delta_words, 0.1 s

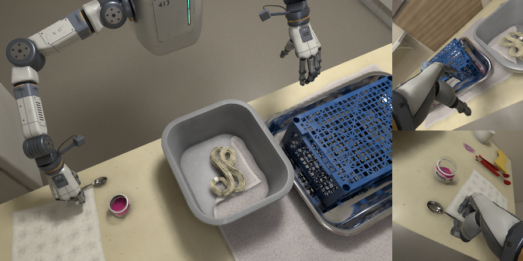R -384 979 336, -1 98 19, 41 18 -89, 10, tips 17 29 106, 18 64 107, 6 44 74, -10 40 66, -22 39 60. L 291 756 645, 0 100 0, -43 0 90, 96, tips 15 12 123, 21 -106 124, 4 -106 125, -13 -107 122, -28 -104 102. Camera 997, -1 87 49, 100 1 0

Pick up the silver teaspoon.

R left 4 down 15 away 4 tipaway 0 open 1t500500500i500500500r500500500l500500500 L right 0
